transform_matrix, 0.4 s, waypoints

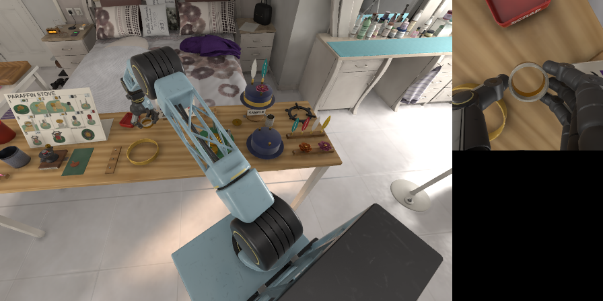R 958 74 75, 18 4 -98, 29 -96 2, 63, tips 0 -42 176, 30 33 177, 0 44 178, -30 33 177. Base. Camera 2 161 870, 50 -35 -79, -57 -82 0
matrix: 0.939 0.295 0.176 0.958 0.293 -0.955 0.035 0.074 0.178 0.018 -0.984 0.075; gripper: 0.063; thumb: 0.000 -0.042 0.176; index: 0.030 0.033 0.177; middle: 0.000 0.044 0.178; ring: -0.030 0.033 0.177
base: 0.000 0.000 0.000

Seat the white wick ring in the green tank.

matrix: 0.982 -0.076 0.172 0.845 -0.071 -0.997 -0.036 -0.009 0.174 0.023 -0.985 0.140; gripper: 0.048; thumb: 0.000 -0.031 0.174; index: 0.030 0.030 0.176; middle: 0.000 0.032 0.176; ring: -0.030 0.030 0.176
